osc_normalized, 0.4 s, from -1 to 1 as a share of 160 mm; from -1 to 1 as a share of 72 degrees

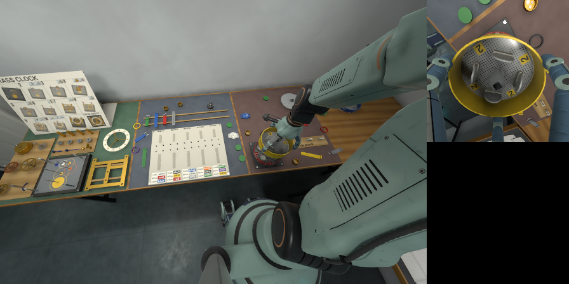R 296 -106 958, 1 0 -100, 48 -88 1, 134, tips 0 -75 147, 65 37 148, -65 37 147. Base. Head -6 63. Camera 35 203 1510, 45 -5 -89, -11 -99 0

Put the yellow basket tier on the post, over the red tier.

[-0.001, -0.001, -0.170, 0.000, 0.000, 0.000, -0.67, 0.000, 0.000, 0.000, 0.000, 0.000, 0.000, 0.000, 0.000, 0.000, 0.000, 0.000, 0.000, 0.000, 0.000]
